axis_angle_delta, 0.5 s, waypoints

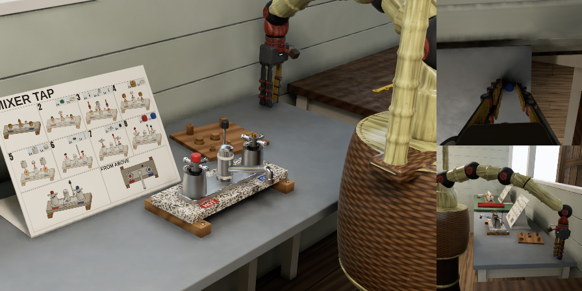R 813 -246 24, -1 0 -100, 18 -98 0, 35. Base. Camera -808 1242 810, 72 -57 -40, -60 -80 4

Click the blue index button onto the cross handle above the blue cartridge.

position: -0.1 0.3 0.1
base: 0.0 0.0 0.0
